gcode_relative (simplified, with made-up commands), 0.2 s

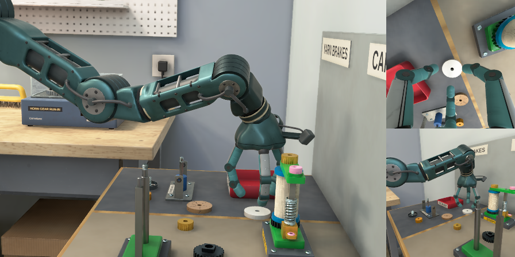R 574 -359 47, 4 0 -100, -97 -23 -4, 55, tips 0 -37 152, 31 18 153, -31 18 153. Camera 105 -1197 365, 36 91 -20, 93 -36 3

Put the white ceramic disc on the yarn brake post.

G91 G1 X-0.5 Y-2.8 Z-3.4 A0.2 B1.7 C0.0 S59.9
